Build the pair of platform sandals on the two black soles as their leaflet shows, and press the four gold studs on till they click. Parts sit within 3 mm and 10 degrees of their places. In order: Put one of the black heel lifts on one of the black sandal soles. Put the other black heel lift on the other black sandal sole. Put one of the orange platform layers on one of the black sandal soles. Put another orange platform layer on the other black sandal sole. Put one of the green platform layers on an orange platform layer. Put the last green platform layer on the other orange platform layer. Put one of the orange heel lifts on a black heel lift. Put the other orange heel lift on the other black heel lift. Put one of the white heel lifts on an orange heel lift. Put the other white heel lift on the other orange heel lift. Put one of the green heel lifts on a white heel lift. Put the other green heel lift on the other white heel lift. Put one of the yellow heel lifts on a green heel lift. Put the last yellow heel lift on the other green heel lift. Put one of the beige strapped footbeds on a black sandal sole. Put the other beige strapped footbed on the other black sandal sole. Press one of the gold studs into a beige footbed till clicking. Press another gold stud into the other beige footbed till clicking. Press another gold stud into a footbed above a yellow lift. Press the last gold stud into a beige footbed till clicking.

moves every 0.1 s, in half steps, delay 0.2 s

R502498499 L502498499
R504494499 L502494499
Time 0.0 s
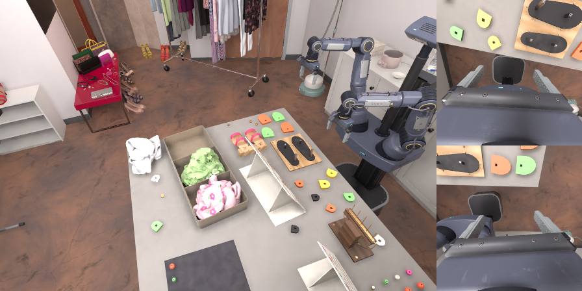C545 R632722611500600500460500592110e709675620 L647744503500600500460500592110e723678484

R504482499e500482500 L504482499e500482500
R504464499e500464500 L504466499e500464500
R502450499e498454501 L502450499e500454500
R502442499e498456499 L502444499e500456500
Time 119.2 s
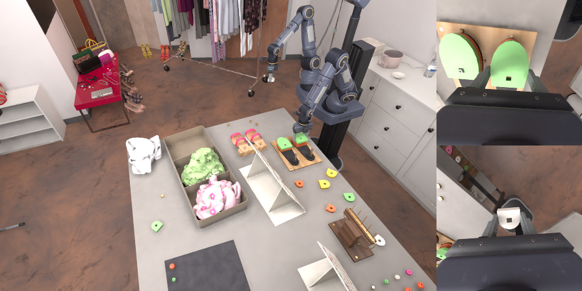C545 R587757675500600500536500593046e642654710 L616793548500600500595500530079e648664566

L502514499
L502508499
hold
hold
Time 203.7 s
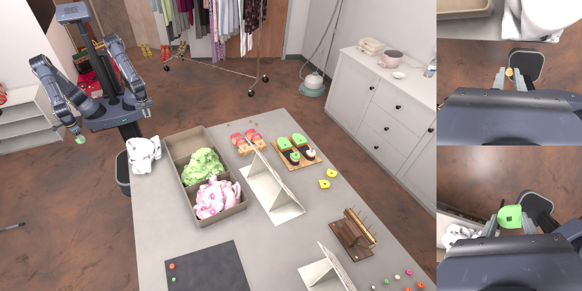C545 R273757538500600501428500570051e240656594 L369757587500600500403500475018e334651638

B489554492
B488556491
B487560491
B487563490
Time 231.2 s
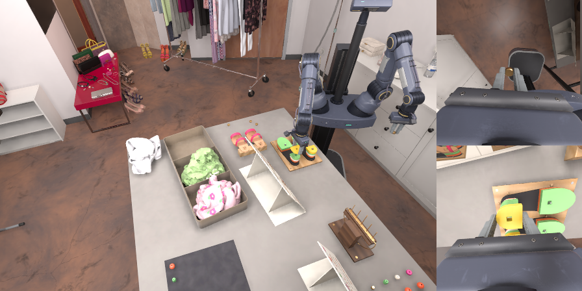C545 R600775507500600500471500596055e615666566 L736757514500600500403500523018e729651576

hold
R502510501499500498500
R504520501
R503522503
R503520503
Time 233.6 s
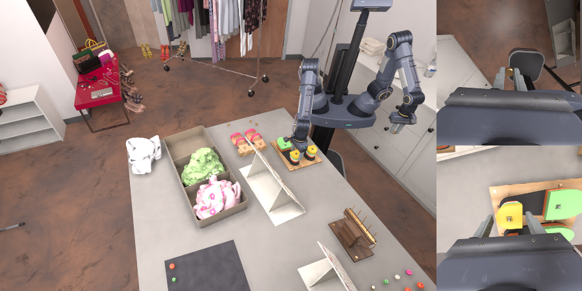C545 R601785507500600500471500596071e614671561 L736757514500600500403500523018e729651576

R456448550498536501500
R430458577500556500519
R416478592500568500500
R410494595500572500500
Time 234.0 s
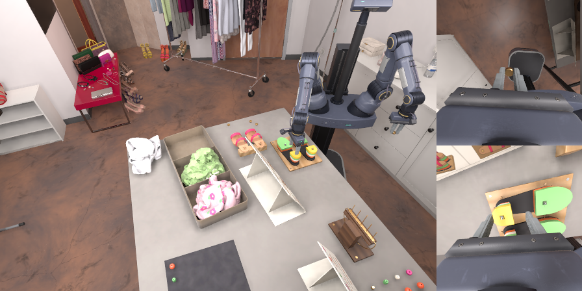C545 R597777512500600499482501598071e614666568 L736757514500600500403500523018e729651576

R407498598502574499500
R409500598502574499500
R407500600500574500500e475498536
R409504598501572502500e473502528
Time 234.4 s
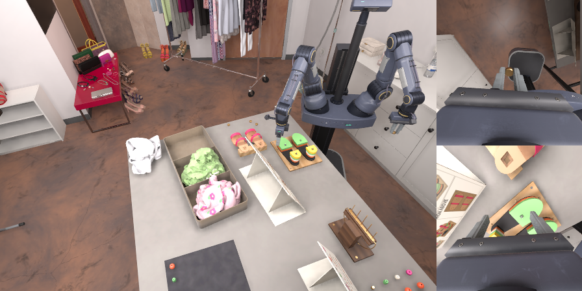C545 R578775531500600500533500594090e610662579 L736757515500600500403500523018e729651576

R409510598501572502500
R414514592501570502500
R422518586500564500500
R440516567500548500500
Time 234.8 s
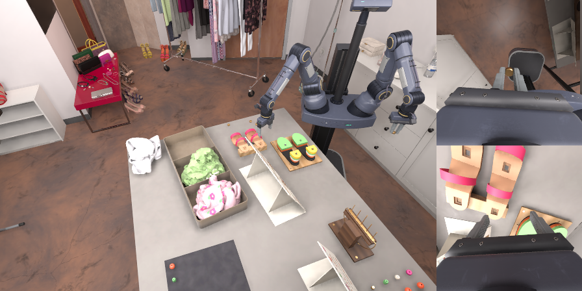C545 R556777555500600500581500559090e604662584 L736757515500600500403500523018e729651576

R460512544501532502500
R480506524501518502500
R494500510
hold
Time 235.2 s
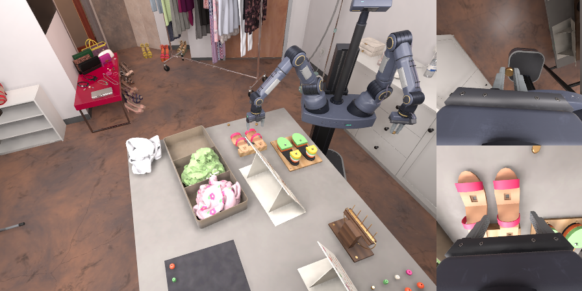C545 R545780567500600500595500530090e599666584 L736757515500600500403500523018e729651576

hold
hold
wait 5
R502512501500500500497
R504528501
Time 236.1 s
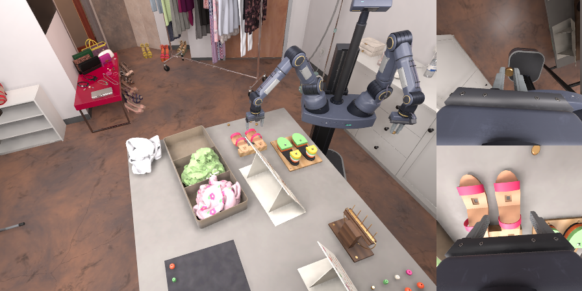C545 R544780567500600500596500529090e598666584 L736757515500600500403500523018e729651576

R504538499499500498500
R502538499
R502540499500500500500
R502542499
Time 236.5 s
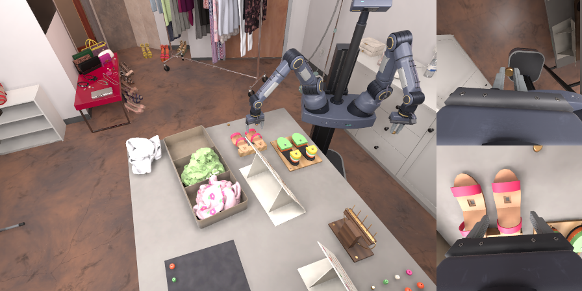C545 R545786567501600500596499529087e596669582 L736757515500600500403500523018e729651576

R502542499
R502542499
R501540502
R502538501
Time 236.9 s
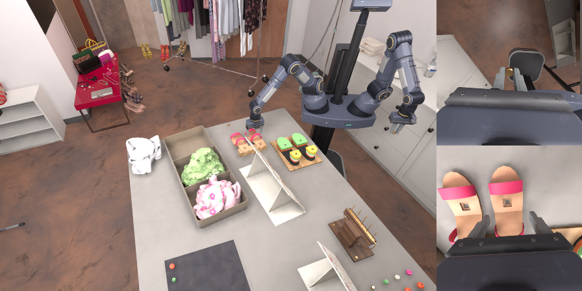C545 R545795567500600500596499529087e592674578 L736757515500600500403500523018e729651576

R502534501
R502526501500500500460
R502514501500500500460
R502502501500500500460
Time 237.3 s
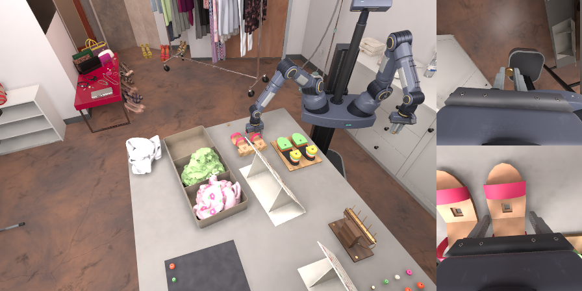C545 R545804567500600500596500529087e588679575 L736757515500600500403500523018e729651576

hold
R502498501500500500460
R502498501498500501490
R502494501498500501490
